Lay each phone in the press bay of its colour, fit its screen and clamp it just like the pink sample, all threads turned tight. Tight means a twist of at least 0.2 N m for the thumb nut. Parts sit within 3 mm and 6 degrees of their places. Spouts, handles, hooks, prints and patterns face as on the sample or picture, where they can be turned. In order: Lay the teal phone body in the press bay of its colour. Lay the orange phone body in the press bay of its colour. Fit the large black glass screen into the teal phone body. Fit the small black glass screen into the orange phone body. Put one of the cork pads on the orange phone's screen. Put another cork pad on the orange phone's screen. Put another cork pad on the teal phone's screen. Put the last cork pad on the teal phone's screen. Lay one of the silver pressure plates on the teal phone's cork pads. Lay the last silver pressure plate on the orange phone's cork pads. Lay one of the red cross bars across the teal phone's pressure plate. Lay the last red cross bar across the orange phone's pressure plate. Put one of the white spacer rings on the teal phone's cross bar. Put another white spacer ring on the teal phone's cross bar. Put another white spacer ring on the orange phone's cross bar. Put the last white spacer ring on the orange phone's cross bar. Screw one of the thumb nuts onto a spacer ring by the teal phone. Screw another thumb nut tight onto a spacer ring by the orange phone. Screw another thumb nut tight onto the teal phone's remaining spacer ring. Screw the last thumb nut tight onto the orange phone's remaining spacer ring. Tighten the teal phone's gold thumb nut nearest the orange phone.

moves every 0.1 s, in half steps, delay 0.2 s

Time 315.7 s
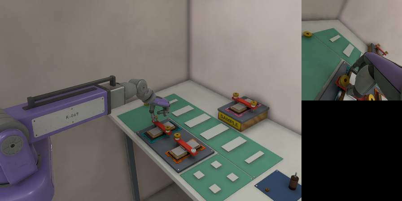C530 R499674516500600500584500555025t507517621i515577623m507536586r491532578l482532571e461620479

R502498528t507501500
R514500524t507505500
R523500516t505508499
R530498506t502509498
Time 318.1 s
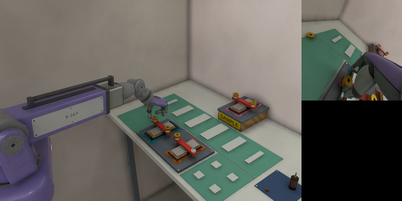C530 R497675518500600500584500555031t513510622i515577623m507536586r491532578l482532571e459620480

R519498518t502508498
R527500508t500508498
R529500497t498506499
R526498485t496504499
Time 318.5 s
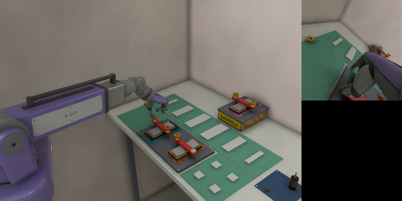C530 R499675523500600500584500555025t520517621i515577623m507536586r491532578l482532571e461620485

R519498475t494503500
R509498470t493500500
R498500465t492496501
R489500462t493493501
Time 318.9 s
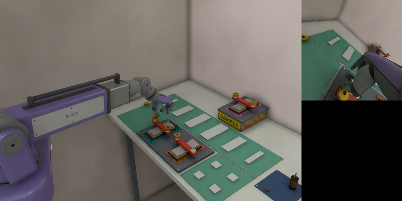C530 R503674521500600500584500554016t520526619i515577623m507536586r491532578l482532571e465620484

R482500459t495491502
R475500469t497490502
R467500486t501496502
R462498504t503499501
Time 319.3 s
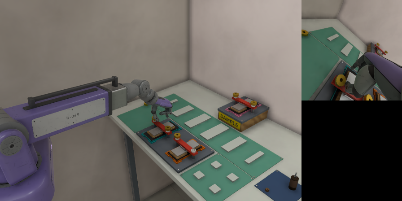C530 R501675513500600500584500555023t512519621i515577623m507536586r491532578l482532571e462620477

R460494512
R471494510
hold
hold
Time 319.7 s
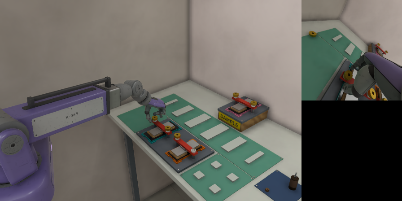C530 R494674515500600500584500555024t514517622i515577623m507536586r491532578l482532571e457620477

hold
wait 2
R501496497
hold
hold
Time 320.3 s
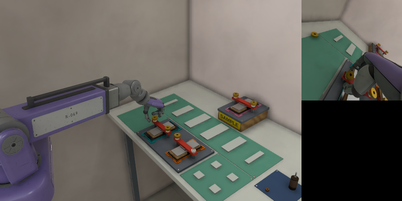C530 R493674515500600500584500555024t515518622i515577623m507536586r491532578l482532571e455620478

hold
R513500513
R522500526
R521500532
R513498527
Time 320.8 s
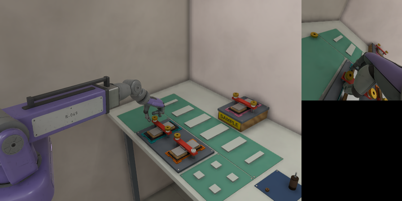C530 R494674516500600500584500555024t515518622i515577623m507536586r491532578l482532571e456620479

R515498523t502506499
R521500517t502509499
R528500510t501512498
R529498497t497510498
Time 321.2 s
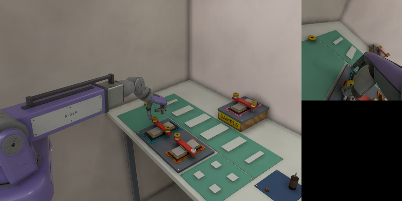C530 R497674521500600500584500555032t515509623i515577623m507536586r491532578l482532571e460620484

R526498485t495510498
R521500477t493504499
R511500473t493500500
R503498472t495497501
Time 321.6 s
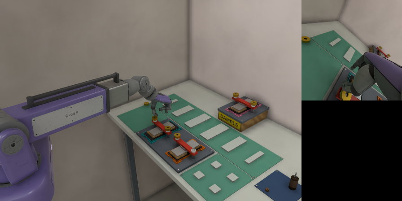C530 R502674523500600500584500554019t519523621i515577623m507536586r491532578l482532571e464620486

R492498474t499495501
R483498475t501494501
R475498473t503494501
R472498473t503495501
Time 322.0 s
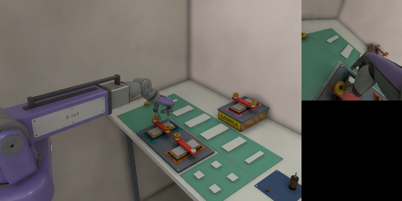C530 R503674517500600500584500555019t512523621i515577623m507536586r491532578l482532571e465620481

R472498483t503495501
R473498499t501499500
R472496509t500501500
R475494509
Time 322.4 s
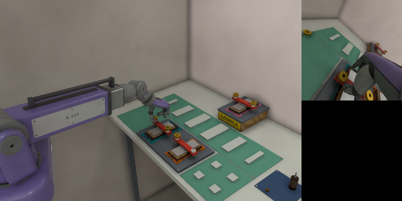C530 R498674513500600500584500555025t515517622i515577623m507536586r491532578l482532571e460620476

R483496504
hold
R499498498
hold
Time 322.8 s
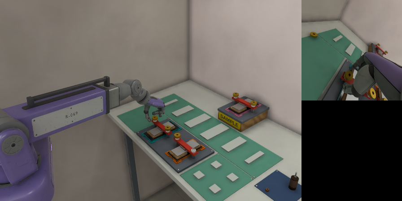C530 R493674515500600500584500555024t516517622i515577623m507536586r491532578l482532571e456620478

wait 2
R499502498500474500500t500503500i500496500
R499504498500444500500t500504499r500500499
R501504497501420502500t501516496i502483498m500499497r500499497l501499498
R501500497501406502500t499501500i499499500m500500501r500500499l501500500
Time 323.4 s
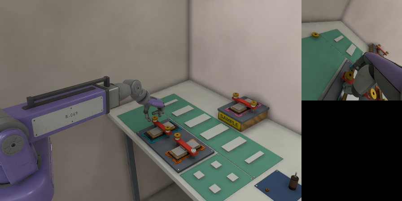C530 R493674515500600500580500560023t516518622i515576623m507536586r491532578l482532571e457620477

R502498499501396502500t500504500i500495500m500500501
R499498498501390502500t499494502i499506501r500500501
R501500497503386501500
R501500497503384501500i500504500l500500501
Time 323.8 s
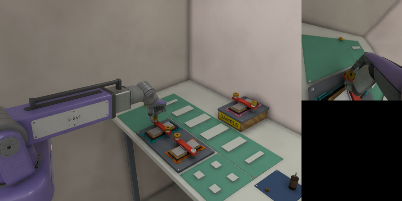C530 R493675515500600499520501598012t515525621i515568623m507536587r491531578l482532570e475621472

R502498499501400502500t500499500i500501500
R502496499499420503500t500502500i500495500
R501496497499450503500t500506500i500493500
Ri500492499
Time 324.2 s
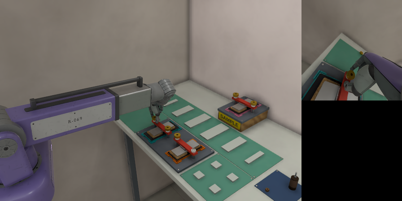C530 R493675515501600500454501589018t515522622i515573623m507536587r491531578l481532571e489621477

Rt500505500i500494499
Rt500504500i500501500
Rt500504500i500502500
Rt500504499i500498500
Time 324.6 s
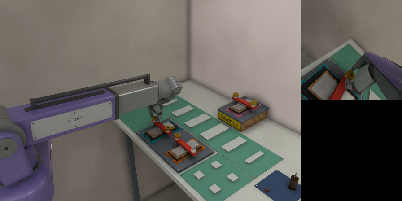C530 R493675515500600500435500576009t515528622i515567623m507536587r491531578l481532571e494621481

Rt502521492i503479495m500499497r500499497l501500498
Rt505535481i507462485m500498496r500499496l502499496
Rt507541475i509456478m500498496r500499496
Rm500498496r500499496l502500496
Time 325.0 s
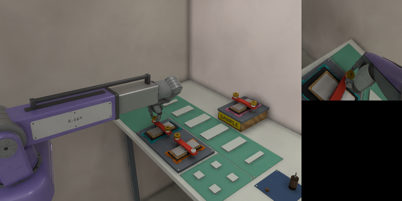C530 R493675515500600499436500576005t515531622i515566623m507536586r491531578l482532570e494621481

Rt507541475i509457478m500498496r500499496l502500496
Rm500499496r500499496l501499496
Rm500499496r500499496l501499496
R499498498m500499496r500499496l501499496
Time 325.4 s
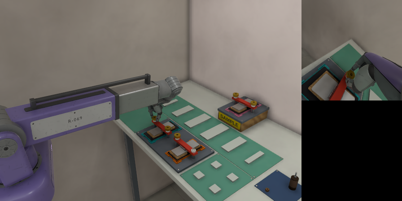C530 R493675515500600500435500576002t514532621i516565623m507533579r492529572l483531563e494621481

R499498498500518500500m500499496r500499496
R499498498500540500500m500499496r500499496l500500498
R499498498502562499500
R499498498502578499500t509541474m500500497r500500496l500501499
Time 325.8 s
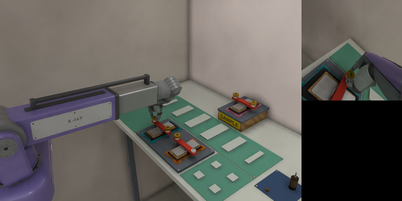C530 R493675515499600499442500582002t514532621i516565623m507532575r492528568l484530559e494621480

R499498498500578500500
R502498499499566498500
R502498499501554497500t515541474i508457478m500501498r500501498l500501500
R503498498501548497500
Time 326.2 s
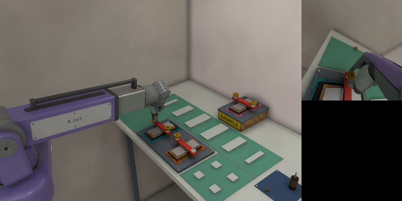C530 R493675515499600499494501600001t508532621i517564623m507532572r492528565l483531557e479621472

R503498498502544499500
R503498498500544500500t518542473r500500498
R503498498499544498500
R503498498499544498500
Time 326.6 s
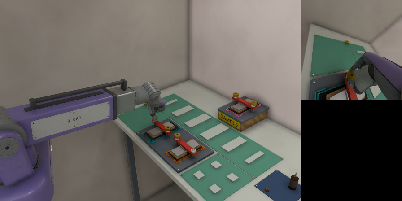C530 R493675515499600500523500597001t507532621i517564623m507533570r492529564l483531557e472621471

R503498498499546498500
R505498497499546498500t520542473
R505498497499546498500
R504498495500544500500t523542472
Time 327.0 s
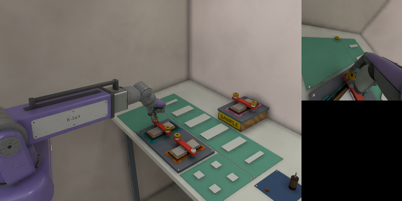C530 R492675515499600500552500586001t505532621i518564623m507533570r492529564l483531557e465621472

R504498495499532498500
Rt521542472i508459479
hold
hold
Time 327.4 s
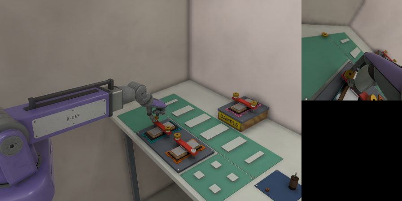C530 R494675514500600501571499570000t509533620i516564622m507533570r492529564l483531557e459621474

Rt515527487i504474491r500500499
Rt503505499i501495499r500500499
Rt501500500i500501500r499500500
Rt501500500r499500500
Rt502500499i500501500r500500499
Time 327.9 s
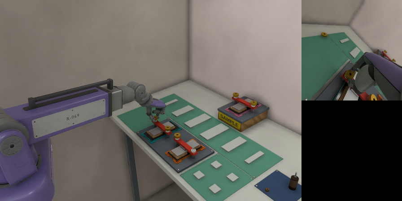C530 R494675515501600501571499570001t508532621i516564622m507533570r492529564l483531557e459621474

Rr501500500
Rt503498499i500503500
Rt506492500i500510500m500501505r499501506l500500506
Rt508488501i500511500m500501510r499501506l500500509
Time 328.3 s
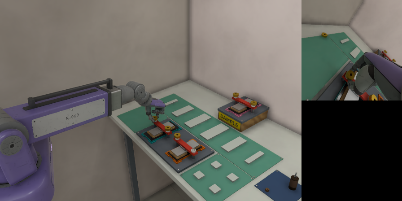C530 R493675515500600500572500570006t507529621i516567623m507533570r493529564l483531557e459621475

Rt505492501i499508500m500500509l500499507
Rt502498501i499502500m499502510r500501503l500501506
Ri499499500m499503507r500501503
Ri500498500r499501503l500502504
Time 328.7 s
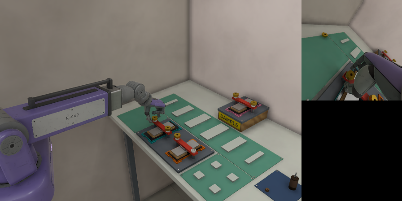C530 R493675515500600500572500570021t515519621i516577623m507533579r492530571l482531564e459621475

Ri500497500m500501503r499501503
Rr500501503l500501502
Rr500500502l500500502
hold
Rm500501500
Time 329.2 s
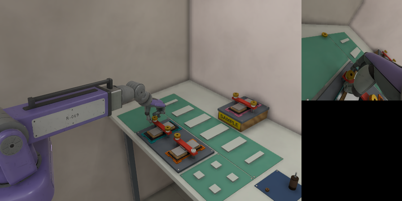C530 R493675515500600500572500570020t515520622i515575623m506536587r491531578l481532570e459621475

Rl501500501
Ri500501500
hold
Rt501509498i501492499m500499498r500500498l500500499
Rt501502500i500499500m500499500r500500499l500500501
Rt501503500i500498500l500500501
Rt501511498i501489499m500499497r500499497l501500498
Rt499499500i499501500m500501500r500500501l501501501
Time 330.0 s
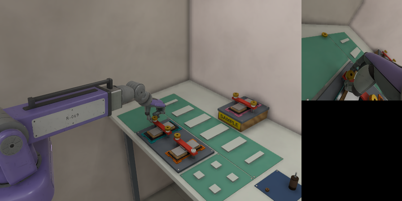C530 R493675515500600500572500570015t515524621i516572623m506536586r491531577l482532570e459621475

Rt499499501i499501500m500501501r500500501
Rt500509498i500493499m500500501r499500500l500500501
Rt503528489i504472492m500498496r500499496l501499497
Rt506540478i508459481
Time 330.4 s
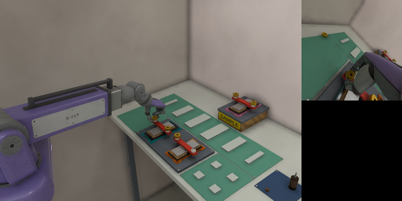C530 R493675515500600500572500570012t515526621i515570623m506536586r491531578l482532570e459621475

Rt506539478i508461481m500498496r501499496l502500496
Rt506539477i508460480m500498496r500499496l502500496
Rm500499496r500499496l502500496
Rm500499496r500499496l501499496
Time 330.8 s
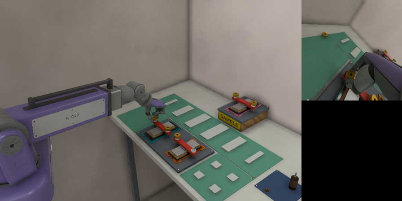C530 R493675515500600500572500570003t515531621i516564622m506534582r492530575l482531566e459621475

Rm500499496r500499496l500499496
Rm500499496r500499496l500499496
Rm500499496r500499496
Rm500499496r500500496l501501498
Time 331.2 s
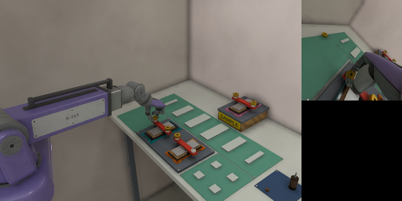C530 R493675515500600500572500570002t515532621i516565622m506533577r492529570l483531561e459621475

hold
Rm500500497r500500497l500501499
R502498499501510502500
R502498499501522502500
R500498500500528500500t507539477m500501499r500501498
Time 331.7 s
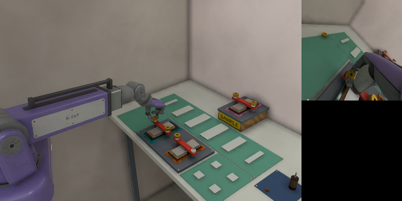C530 R493675515500600500572500569002t515532621i516565622m507532572r492528565l483531557e458621475

R502498499499528498500
R502498499500520500500
hold
Rt512539477
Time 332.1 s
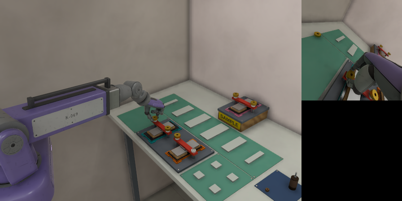C530 R493675515500600500582500557002t512532621i516564622m507533570r492529564l483531556e456621477

hold
hold
R503498498500520500500
R501498497500538500500
R501498497499530498500t514539476
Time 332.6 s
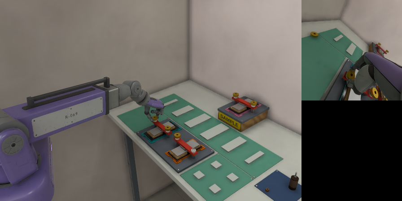C530 R493675515500600500585500553002t511532620i517564622m507533570r492529564l483531556e455621479

R502498496499514498500
hold
hold
R501498497500516500500t517540475
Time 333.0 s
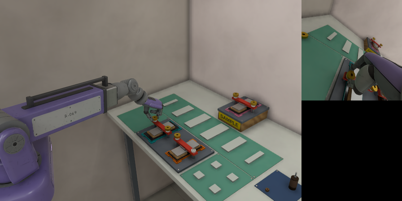C530 R493675515500600500592500538002t508532620i517564622m507533570r492529564l483531556e453621481

R501498497500532500500
R501498497498540501500t518540475
R502498496498542501500
R501498494500542500500t522540475i506461480
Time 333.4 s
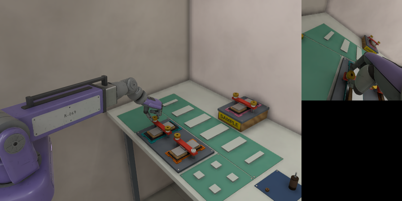C530 R493675515500600501596500529001t507532620i518564622m507533570r492529564l483531556e452621484

R499496496500538500500
R500496493498526501500t525540474
hold
hold
